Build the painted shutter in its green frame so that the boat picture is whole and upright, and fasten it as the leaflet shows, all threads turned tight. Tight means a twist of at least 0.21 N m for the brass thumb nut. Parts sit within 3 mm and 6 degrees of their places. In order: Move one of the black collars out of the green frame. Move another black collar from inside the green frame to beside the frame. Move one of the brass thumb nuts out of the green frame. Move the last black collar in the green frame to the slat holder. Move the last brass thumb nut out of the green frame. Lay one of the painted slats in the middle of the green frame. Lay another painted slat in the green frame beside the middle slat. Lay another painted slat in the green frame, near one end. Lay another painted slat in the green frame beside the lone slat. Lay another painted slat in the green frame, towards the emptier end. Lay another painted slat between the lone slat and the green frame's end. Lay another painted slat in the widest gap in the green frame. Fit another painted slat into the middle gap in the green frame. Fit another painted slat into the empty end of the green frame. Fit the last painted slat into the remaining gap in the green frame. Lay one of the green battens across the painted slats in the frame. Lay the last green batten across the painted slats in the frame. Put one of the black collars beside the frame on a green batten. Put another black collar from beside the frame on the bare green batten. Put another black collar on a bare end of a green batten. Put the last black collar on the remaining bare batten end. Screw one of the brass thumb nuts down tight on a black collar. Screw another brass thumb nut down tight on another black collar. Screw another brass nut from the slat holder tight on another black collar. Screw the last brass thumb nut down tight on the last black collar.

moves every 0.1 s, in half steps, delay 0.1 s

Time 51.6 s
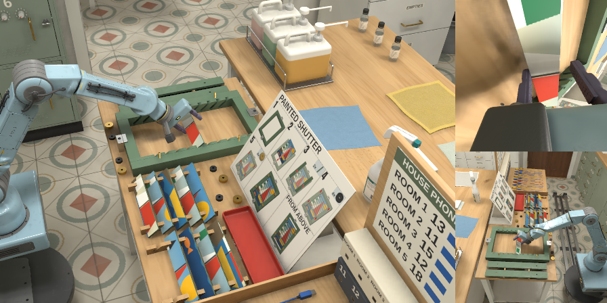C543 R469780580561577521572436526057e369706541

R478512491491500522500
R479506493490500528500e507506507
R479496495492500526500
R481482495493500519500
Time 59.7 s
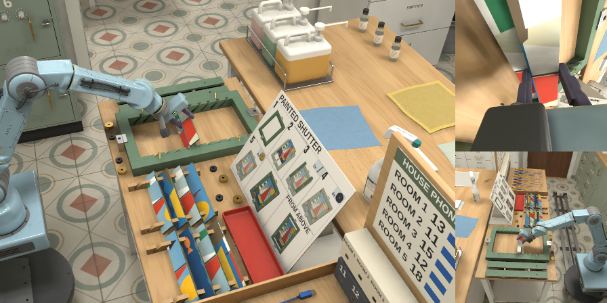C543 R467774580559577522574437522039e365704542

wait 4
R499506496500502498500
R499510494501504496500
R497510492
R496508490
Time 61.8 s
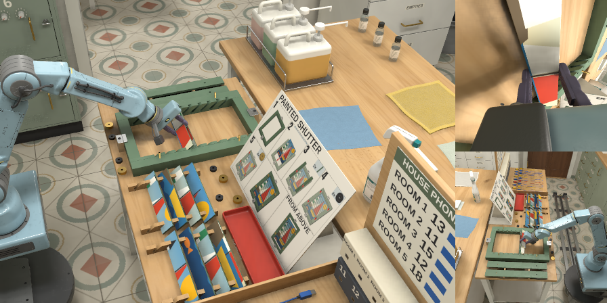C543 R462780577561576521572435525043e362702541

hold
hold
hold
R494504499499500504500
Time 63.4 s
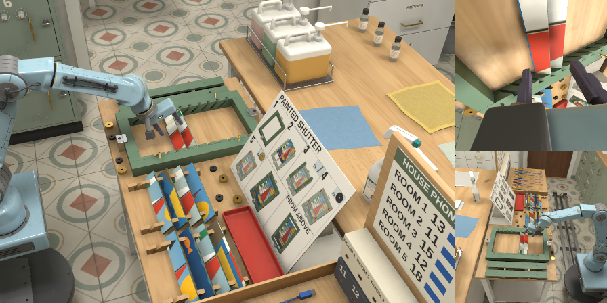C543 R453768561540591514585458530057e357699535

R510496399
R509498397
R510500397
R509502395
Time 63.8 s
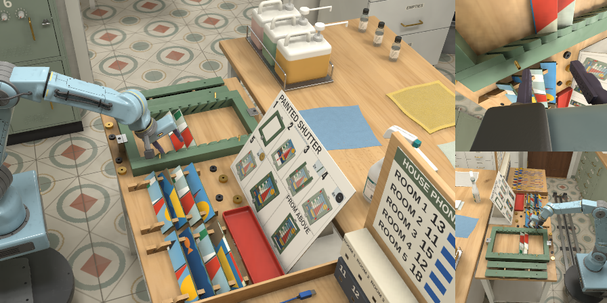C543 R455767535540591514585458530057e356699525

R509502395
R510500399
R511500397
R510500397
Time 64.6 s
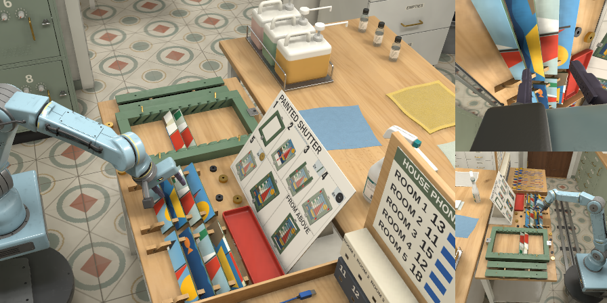C543 R460767489540591514585458530057e363705507

R509500395e525528455
R509500397
R511502397
R510506397
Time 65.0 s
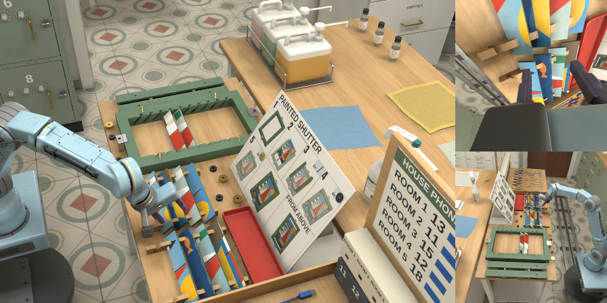C543 R462767466540591514586458530057e368712496

R510512399
R509526405
R509544417
R506548438e512544451
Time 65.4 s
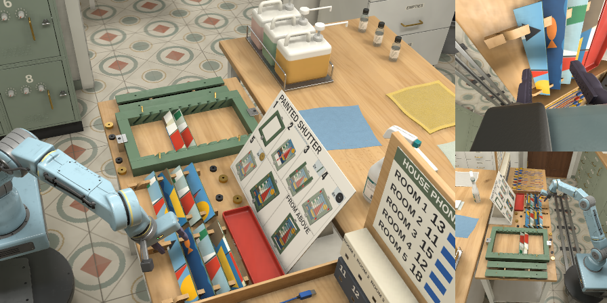C543 R463773446540591514586458530057e374723483

R504540463e502528465
R501524482
R501510496
hold
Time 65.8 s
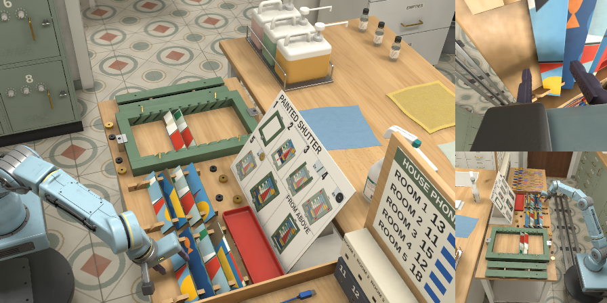C543 R464779440540591513586458530057e375727478

hold
hold
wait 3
R511510504
R519518507
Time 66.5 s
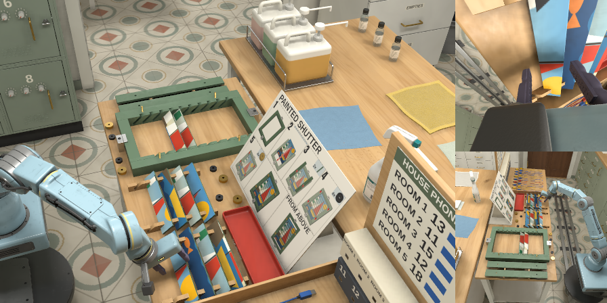C543 R465780441540591513585458530057e376728478

R519520507
R513514504
R509508503
R507504503
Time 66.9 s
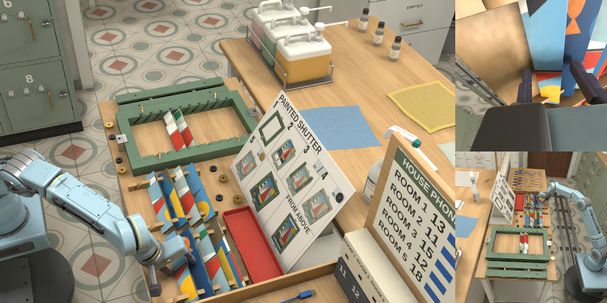C543 R468783442540591513586458530057e378730478

R507500503
R511500502502500498500
R513498504504500489500
R513498504507500481500
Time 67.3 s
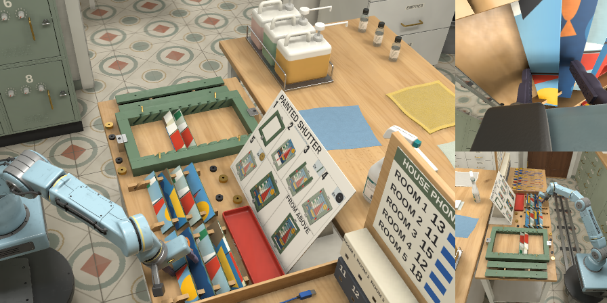C543 R470783443543589515584455529057e379731478

R511498504508500476500e467494473
R511498504507500479500e464498467
R507498503504500487500
hold
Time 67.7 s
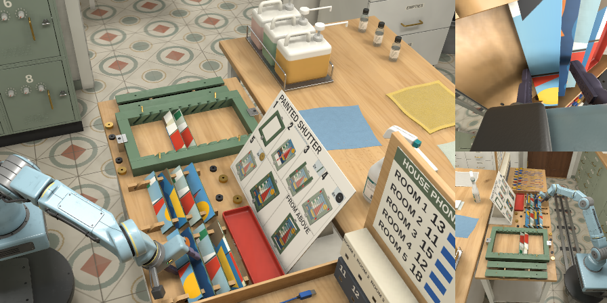C543 R472782443555581519577442527057e373730473

hold
hold
R500500498500500500460
R500500500500500500460
R500500500500500500460
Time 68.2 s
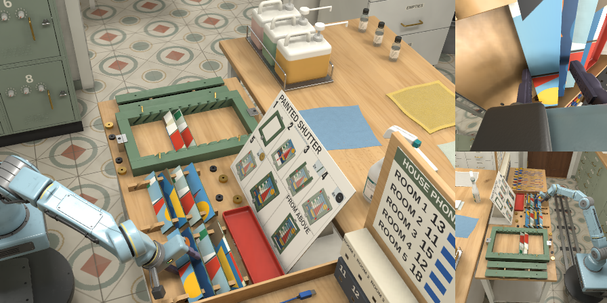C543 R472783443555581519576441527048e373730473

R500500500500500500460
R500500500500500500490
R500500500500500500490
R500500500500500500490
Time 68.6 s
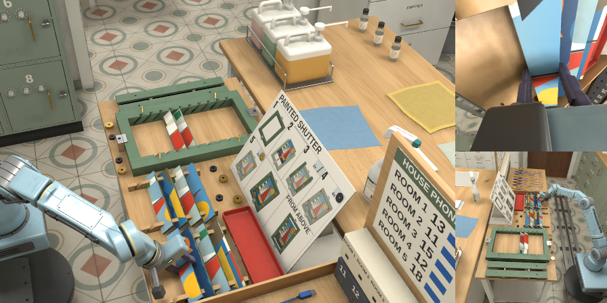C543 R472783443555581519576441527039e373730473

hold
R506494501500500498500
R517484507
R524470510501500496500
R522458509503500493500
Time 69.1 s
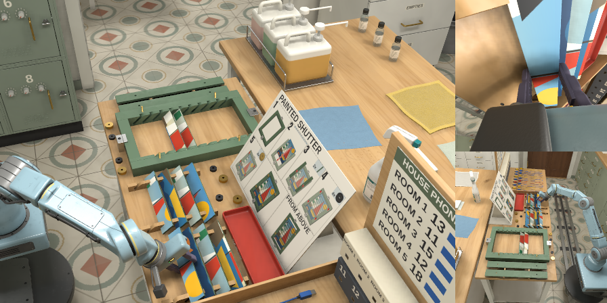C543 R474781444556581519576441527039e374731473

R514440510503500493500
R509416521
R508404537
R510406549
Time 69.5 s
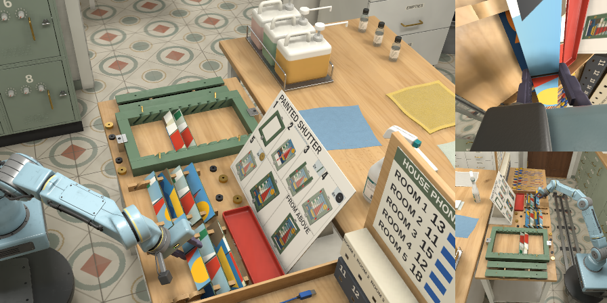C543 R478765448559578520573437526039e376728478

R513424567
R516448585
R518470598502502500500
R521488602
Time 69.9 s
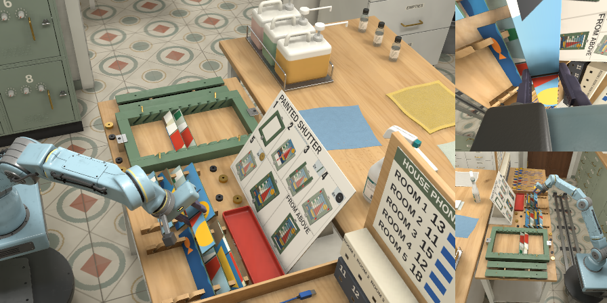C543 R481750464559578520574437526039e377722488

R521496604
R521498606
R519498606
R519500602
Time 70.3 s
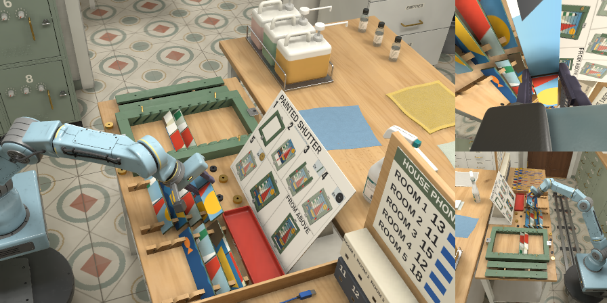C543 R486749488559578520574437525039e377716499

R519500604
R519500606502502500500
R521500606
R521500604
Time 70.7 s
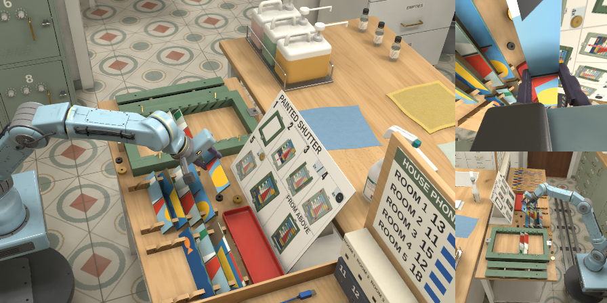C543 R490749511560578520574437524039e379714510

R519500606
R519498606
R521500606
R521500606502502500500
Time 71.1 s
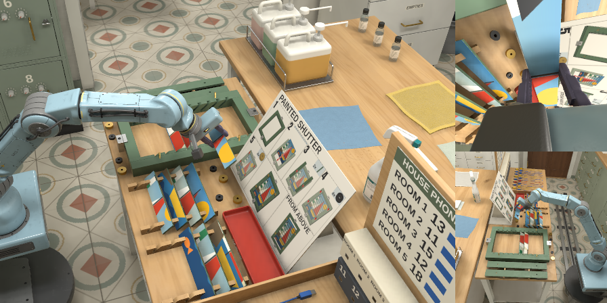C543 R495749534560578520574437524039e383716521

R521500604
R519498604
R521500604
R521500604
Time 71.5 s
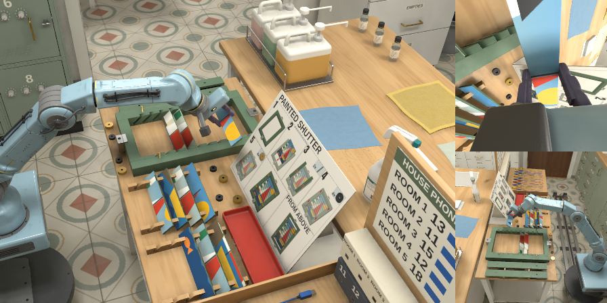C543 R499749557560578521574437522039e390721534

R521508604
R521516602502502498500
R519534594
R516556585
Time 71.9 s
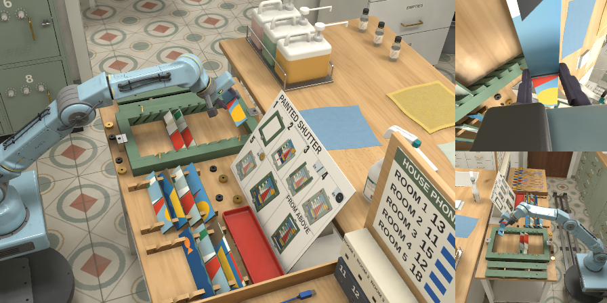C543 R504752580560577521574436521039e397731549

R514576563
R509586541
R506578525
R503552516
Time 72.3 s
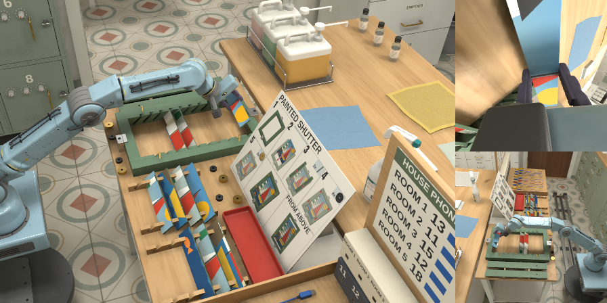C543 R506767592560577521574436521039e399735554

R502532510
hold
hold
hold
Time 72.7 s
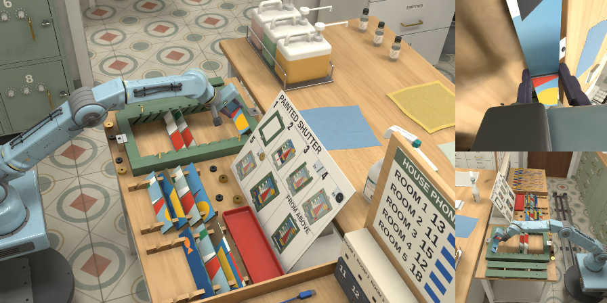C543 R507775594561577521574436521039e399737554

hold
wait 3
R497508496502500500500
R497514494
R496512490
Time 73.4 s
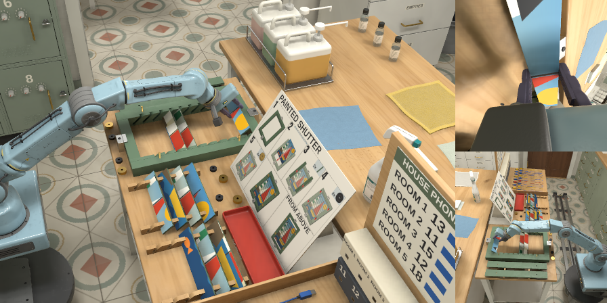C543 R506776594561577521574436521039e399735553

R494508491
R495510493
R491510495500498500500
R489512496498496500500
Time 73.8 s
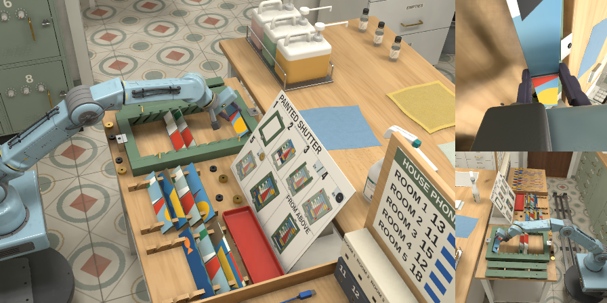C543 R505777593561576521573435521039e397733552

R487512496498496500500
R487512496498496500500
R487512496
R491508497500498500500
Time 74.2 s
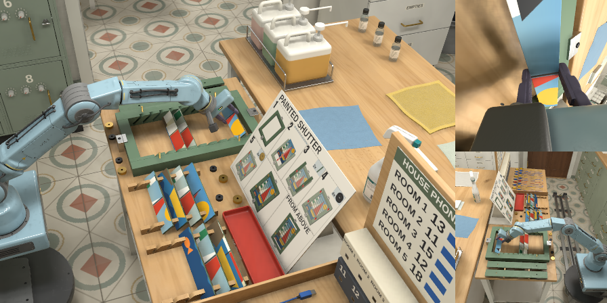C543 R502779591561577521572436525039e395730550

hold
hold
hold
R500500500500500500518
hold
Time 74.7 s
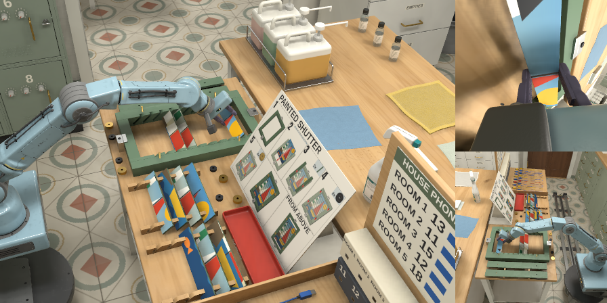C543 R502780591561577522572436525039e395729550

hold
hold
hold
hold
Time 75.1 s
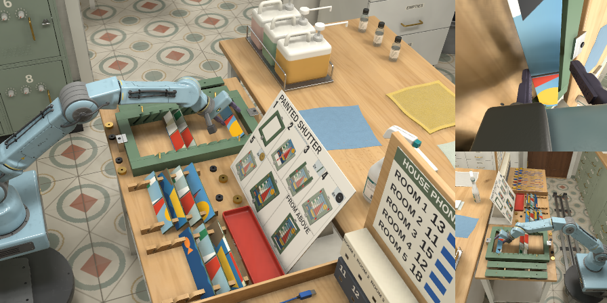C543 R502780591561577522572436525057e395729550

R494504499499500504500
R483510495496500511500
R476512492493500517500
R476510492490500526500
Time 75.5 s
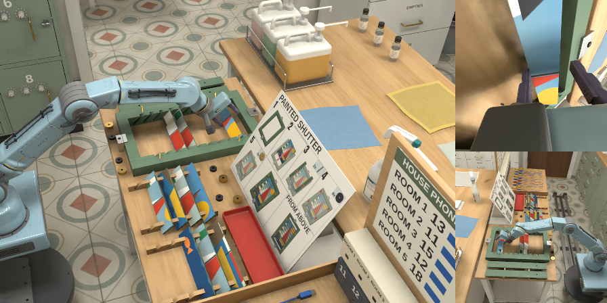C543 R498782590555582519577442527057e395729550

R481502493490500526500
R481490495492500524500
R479474493494500515500
R481464493497500507500
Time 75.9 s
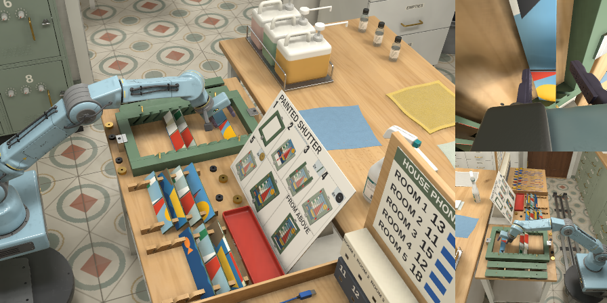C543 R494780589540590514585457530057e397732552

R473454474
R465458445
R457468420
R453482408
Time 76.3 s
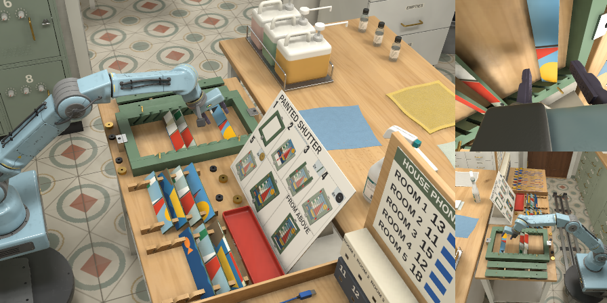C543 R488772580540591513585458530057e392725548

R453494408
R453498408
R451500409
R450500407
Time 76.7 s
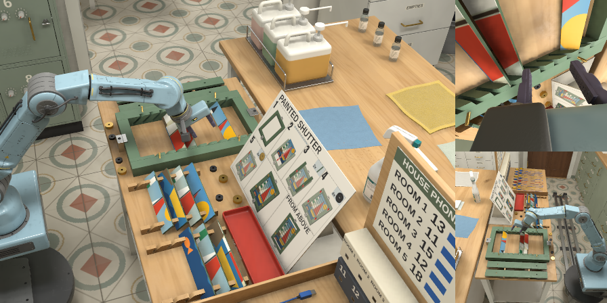C543 R476770558540591514585458530057e377710533

R452500406
R453500410
R453500408
R451500409
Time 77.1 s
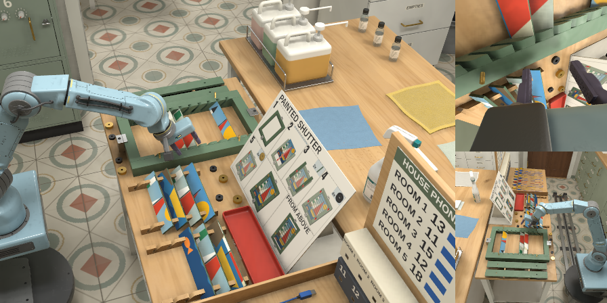C543 R466770540540591514585458530057e368705525

R453500408
R453500408500500502500
R453504408
R452506406
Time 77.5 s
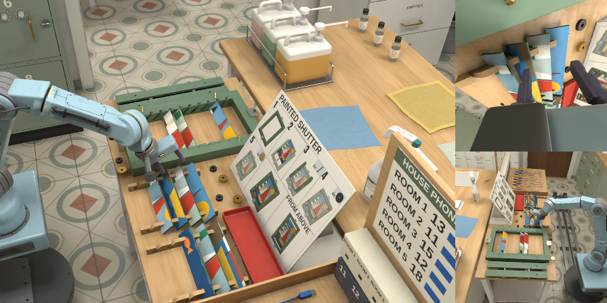C543 R454770517540591514586458530057e356700517

R455516412
R458530420
R468538438
R479534461
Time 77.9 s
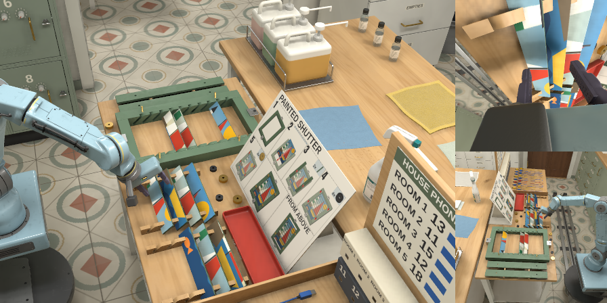C543 R445776499540591514586458530057e351699511

R491522481
hold
hold
hold
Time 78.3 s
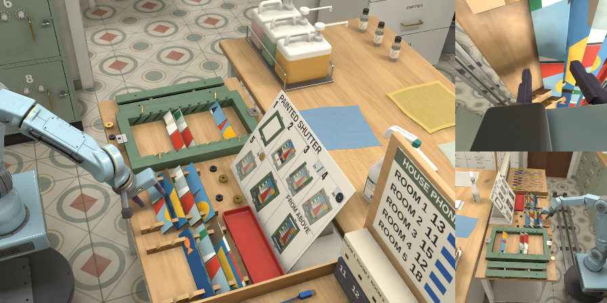C543 R444779497539591514586458530057e352699510

hold
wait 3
R511510504
R519518507
R519520507
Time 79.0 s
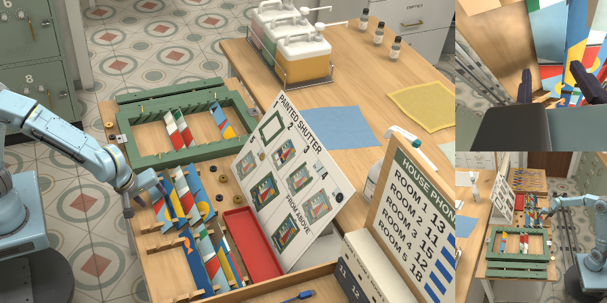C543 R446781498539591514586458530057e354700509

R513514504500500498500
R509508503
R505504503
R509500503
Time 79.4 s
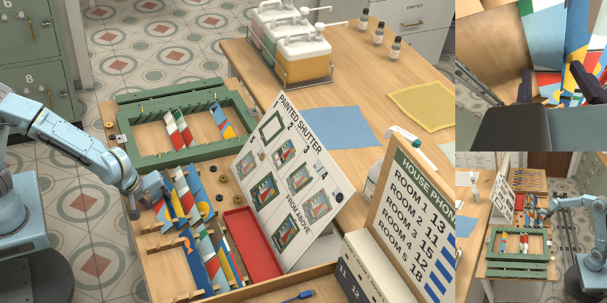C543 R448783499540591514585458530057e356701508

R511500504
R513500504504500489500
R513498504507500479500
R511498502508500476500
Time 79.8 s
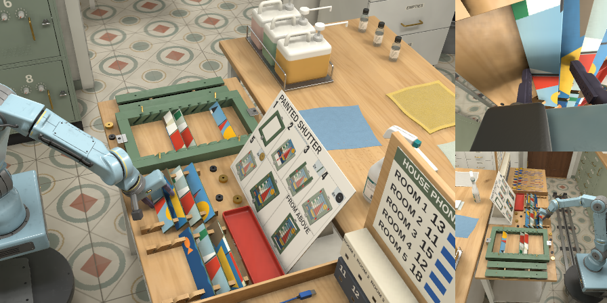C543 R451783499547587516582450529057e355701507

R511498504509498478500
R506500501504500487500
R502500502501500496500
hold
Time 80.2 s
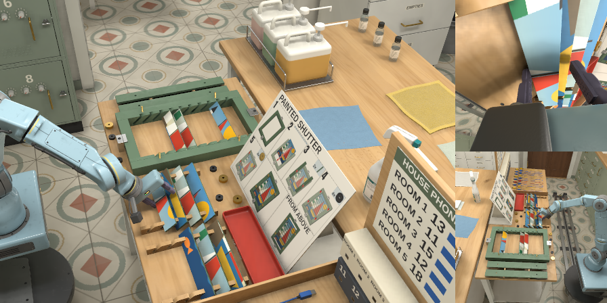C543 R452782500555581519576441527057e354702504

hold
hold
R500498500500500500460
R500500500500500500460
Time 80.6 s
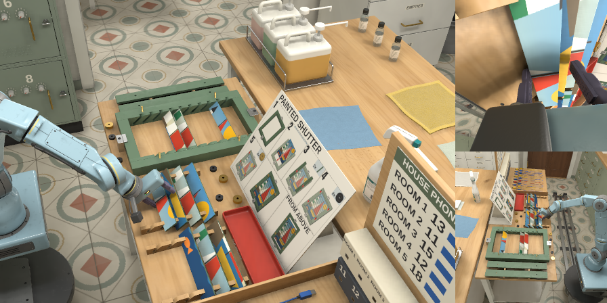C543 R453782500555581519576441527057e353702503

R500500500500500500460
R500500500500500500460
R500500500500500500490
R500500500500500500490
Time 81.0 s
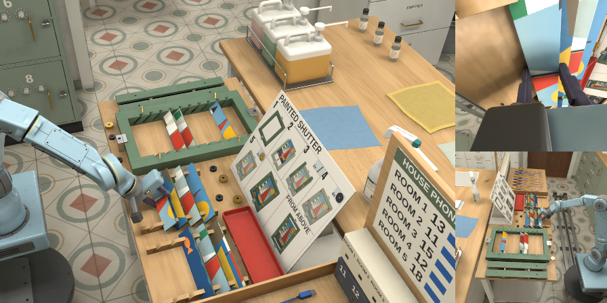C543 R453782500556581519576441527039e353702503

R502498500500500500490
R513490504
R524478508502500498500
R522464509501500494500
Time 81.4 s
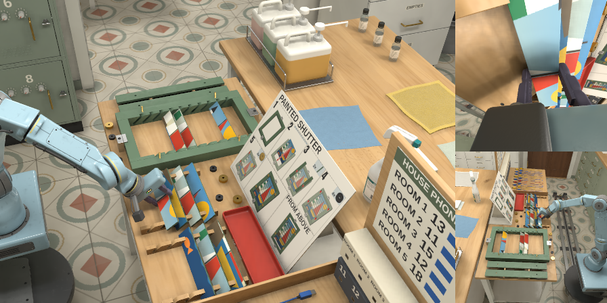C543 R455780501556580520576441527039e355702504

R520454513503500491500
R528462546
R540478583502502498500
R547486600
